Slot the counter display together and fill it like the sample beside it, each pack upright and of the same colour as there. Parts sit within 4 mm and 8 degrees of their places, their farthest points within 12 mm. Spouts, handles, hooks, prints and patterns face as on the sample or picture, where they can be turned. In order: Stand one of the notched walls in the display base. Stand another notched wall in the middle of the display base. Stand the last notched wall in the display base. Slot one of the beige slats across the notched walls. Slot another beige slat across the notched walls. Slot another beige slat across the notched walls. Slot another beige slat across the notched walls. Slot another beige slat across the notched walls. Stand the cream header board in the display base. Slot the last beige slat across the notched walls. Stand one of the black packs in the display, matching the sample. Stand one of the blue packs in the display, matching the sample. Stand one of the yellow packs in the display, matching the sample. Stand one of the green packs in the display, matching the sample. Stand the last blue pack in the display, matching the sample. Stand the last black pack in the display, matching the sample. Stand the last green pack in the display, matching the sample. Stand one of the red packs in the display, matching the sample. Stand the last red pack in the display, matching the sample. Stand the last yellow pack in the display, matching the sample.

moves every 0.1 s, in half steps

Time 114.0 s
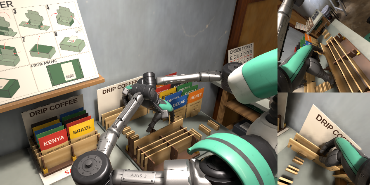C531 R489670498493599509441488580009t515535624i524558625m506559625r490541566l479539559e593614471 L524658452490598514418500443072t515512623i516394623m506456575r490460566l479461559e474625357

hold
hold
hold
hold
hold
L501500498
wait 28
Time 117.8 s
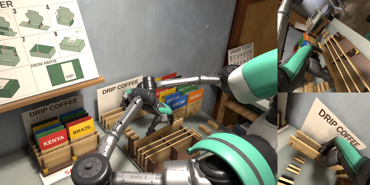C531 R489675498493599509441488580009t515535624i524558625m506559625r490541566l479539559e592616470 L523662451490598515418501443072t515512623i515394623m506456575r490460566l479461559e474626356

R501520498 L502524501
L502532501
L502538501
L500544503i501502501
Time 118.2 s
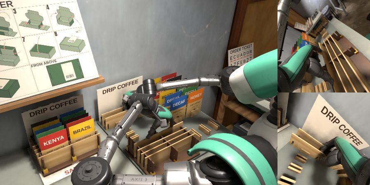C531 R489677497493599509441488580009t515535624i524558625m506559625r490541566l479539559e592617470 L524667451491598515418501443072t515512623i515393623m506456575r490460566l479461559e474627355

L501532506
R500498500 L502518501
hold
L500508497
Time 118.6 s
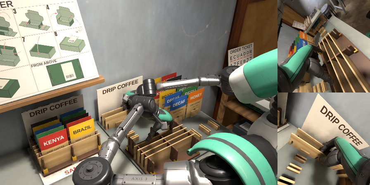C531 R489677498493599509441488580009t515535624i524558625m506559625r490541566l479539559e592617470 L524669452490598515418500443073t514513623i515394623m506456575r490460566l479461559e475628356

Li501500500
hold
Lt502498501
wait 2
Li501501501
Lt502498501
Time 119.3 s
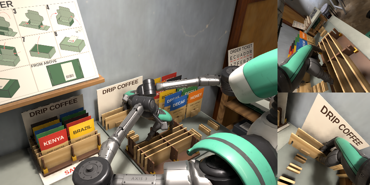C531 R489677498493599509441488580009t515535624i524558625m506559625r490541566l479539559e592617470 L524669452490598515418500443073t514513623i515394623m506456575r490460566l479461559e475628356

Li502502501
Lt503498501i502503501
Rt500504500i500495500m500496500 L498500499
Rm500495500 L495480494t503497501i502504501
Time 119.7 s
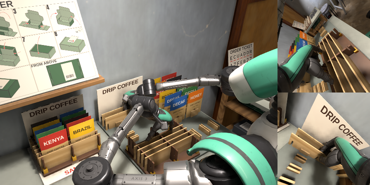C531 R489677498493599509441488580008t515535624i524558626m506558625r490541566l479539559e592617470 L524669452490598515418500443072t515513623i515394624m506456575r490460566l479461559e475628356

Rt500504500i500495500m500495500 L482468477i501504501
Rt500504500i500495500m500495500 L460470449t500499500i500501500
Rt500505498i499497499m500498499 L439482424t498502499i499497499
Rt501513495i498494497m499495497r500500498l500501498 L430490412
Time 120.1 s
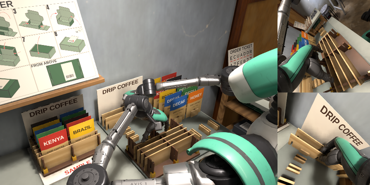C531 R489677498493599509441488580001t515538625i525554626m507554626r490541566l479539559e592617470 L518665445490598515418500443068t517510624i516398624m506456575r490460566l479461559e474625345

R500494497t502520492i497491495m499492495r500500497l501500497 L429488411
R500476500t502518492m499492495 L431480411i499499500
R500456500t502518493i497490496m499491495r500500497l501501497 L433470412
R501446498r500500497l501501498 L436464414
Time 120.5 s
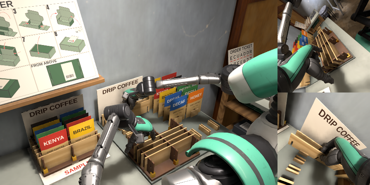C531 R489673498493599509441488580000t515540624i524554625m506554625r490540562l479539556e592615470 L502661425490598515418500443071t515512623i515394624m506456575r490460566l479461559e476620323

R508444489l500500498 L437458417
R519442474i498489496r500500497l500500498 L437456420
R533446455 L443458429498498499500
R547460435500502500500r500501497l500501498 L455466443
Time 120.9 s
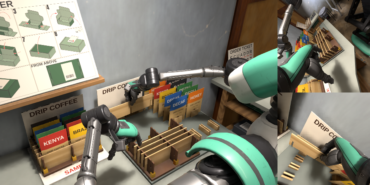C531 R491663494492599509441488580000t515540624i523554626m506553625r490540559l479540554e597609473 L491653410490598515418500443071t515512623i515394624m506456575r490460566l479461559e483612308

R558474421 L471476462
R562480414 L486488482
R562480414498500499500m500492496r499501499l500501499 L496496495
R562480414
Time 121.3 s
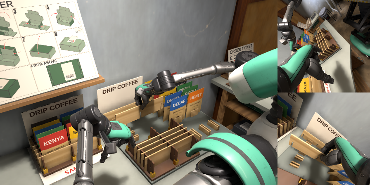C531 R505656476492599510442487581000t515540624i523553626m506553625r490541557l479541552e605604477 L485649404490598514419500442071t515512623i515394624m506456575r490460566l479461559e486610305

R559478415
R559478415497502498500r500501499l500501499
R552486424
R539502442
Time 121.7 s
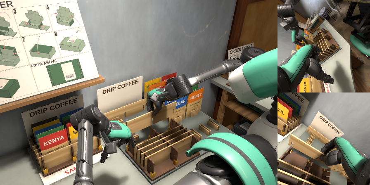C531 R517652460492599509443488581000t515540624i523553626m506553625r490542556l478542551e609601478 L485649403490599514419500442071t515512623i515394624m506456575r490460566l479461559e486610305

R525514466
R511512485
hold
hold
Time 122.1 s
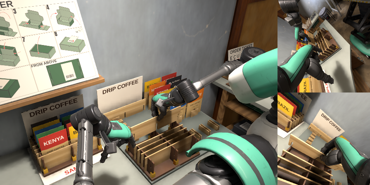C531 R520654455493599508443489581000t515540624i523553626m506553625r490543556l478542551e609601478 L485649404490599514419500442071t515512623i515394624m506456575r490460566l479461559e485610305

hold
hold
Rl501499501
hold
hold
Rl501499501
hold
Rl501499501
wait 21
R502504501499500502500
R502508501496502502500
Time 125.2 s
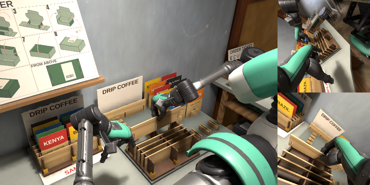C531 R520654455493599508443489581000t515540624i523553626m506553625r490543556l479540552e609601478 L485649404490599514419500442071t515512623i515394624m506456575r490460566l479461559e485610305

R502510501496502502500
R502508501
R502514501
R500522500
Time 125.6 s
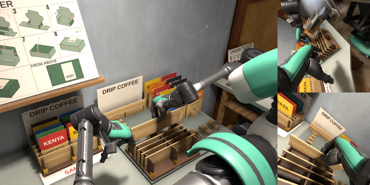C531 R520656456492599506444490582000t515540624i523553626m506553625r490543556l479540552e610603479 L485649404490599514419500442071t515512623i515394624m506456575r490460566l479461559e485610305

R500528500
R500530500
R501530498
R501528498
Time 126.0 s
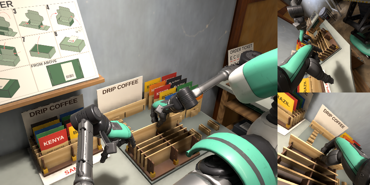C531 R520662455492599506444490582000t515540624i523553626m506553625r490543556l479540552e609605479 L485649403490599514419500442071t515512623i515394624m506456575r490460566l479461559e485610305

R500522500
R500518500
hold
hold
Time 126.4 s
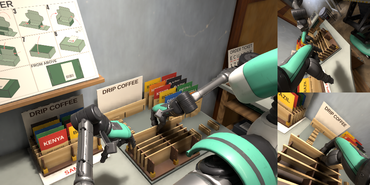C531 R520666456492599506444490582000t515540624i523553626m506554625r490543556l479540552e609607479 L485649404490599514419500442071t515512623i515394624m506456575r490460566l479461559e485610305

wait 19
Rt502514495i498492497m499493497l500499501
Rt501506498i499497499m500497499
Rt500499500i500501500m500501500l500501500
Rt500499500i500501500l500501500
Rt500498500i500502500m500502500
Rt500498500i500502500m500502500
Ri500502500m500502500l501500500
Ri500503500m500502500r500499501l501500501
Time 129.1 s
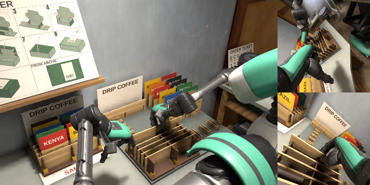C531 R520666455492599506444490582006t514536624i523557626m506557625r490543556l478541553e609607479 L485649404490599514419500442071t515512623i515394624m506456575r490460566l479461559e485610305

Rt501499500m500502500r500499502l501499503
Ri501502500r500498506l500499504
R500498500r500500504
R500478500r500499503l500500503
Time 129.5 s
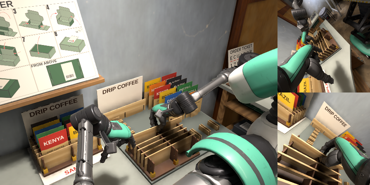C531 R520666455492599506444490582008t515535624i524559626m506559625r490541561l478539556e609607479 L485649404490599514419500442071t515512623i515394624m506456575r490460566l479461559e485610305

R498454503r500500502
R485438524502500501500r500500502
R468434548r500500502l500500502 L502500501
R451444571503500502500r500500502 L510502517
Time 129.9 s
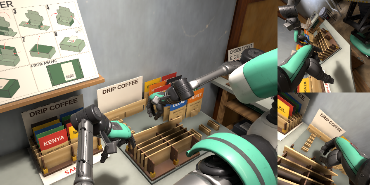C531 R515654462491599507444489582008t515535624i524559626m506559625r490541564l478539559e610602479 L486649404490599514419500442071t515512623i515395624m506456575r490460566l479461559e485610305

R440458583504498501500r500500502 L523504536
R437470590504498501500r500500502l501500501 L538506560
R435472589505498504500 L549508575
R437472590505500504500r500499501 L557508586e463526582
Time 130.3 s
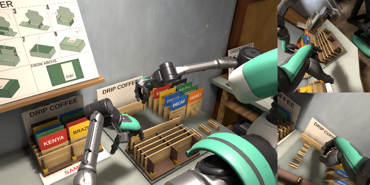C531 R504648478491599510443487581008t515535624i524559626m506559625r490541566l479539560e606601477 L492651414490599514418500442071t515512623i515395624m506456575r490460566l479461559e480615314

R437472590506500502500 L559508589e467522587
R435472589506500502500 L557506591502502501500
R435474589506498505500 L559510589
R437474587506498505500 L559508589
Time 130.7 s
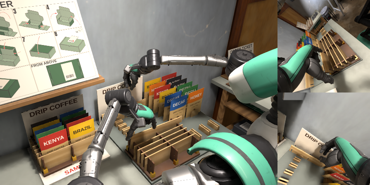C531 R489642499489599513442483580008t515535624i524559626m506559625r490540566l479539560e596601471 L506653435490599514418500443071t515512623i515395624m506456575r490460566l479461559e474620334

R439476584 L558510587
R452488566505500504500 L557508586e500510599
R467506545 L555508584e507508596
R482512524 L544516569e509508573
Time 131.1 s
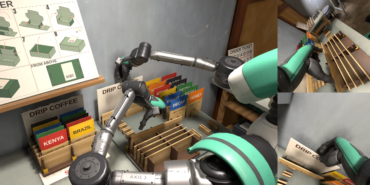C531 R480640510488598515443481580008t515535624i524559626m506559625r490540566l479539560e583604461 L516654450490599514418500443071t515512623i515395624m506456575r490460566l479461559e474623355

R493506510 L530524547
L514522522
R498500499503500500500
hold
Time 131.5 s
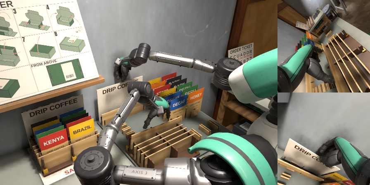C531 R479641512488598516443480579008t515535624i524559626m506559625r490540566l479539560e581605459 L520658457490598514418500443071t515512623i515395624m506456575r490460566l479461559e475624361

hold
hold
hold
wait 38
R501514498 L503510500
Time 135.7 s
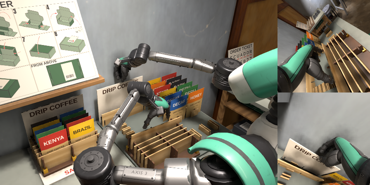C531 R479641512488598516443480579008t515535624i524559626m506559625r490540566l479539560e581605459 L520658457490598515418500443071t515512623i515395624m506456575r490460566l479461559e475624361

R501530498 L504522501
R502538501 L503528500
R500532500 L500528500
R500518500 L498528499
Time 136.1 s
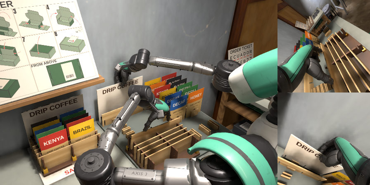C531 R479647512488598516443480579008t515535624i524559626m506559625r490540566l479539560e582607460 L521662457490598515418500443072t514512623i515395624m506456575r490460566l479461559e475626361

L495534496
L494534498
L496534499
L498524499
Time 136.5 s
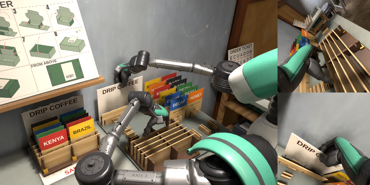C531 R479649512488598516443480579008t515535624i524559626m506559625r490540566l479539560e582608460 L520668457490598514418500443072t515512623i515395624m506456575r490460566l479461559e475628360

L501516498
L501510498
Li501500500
hold
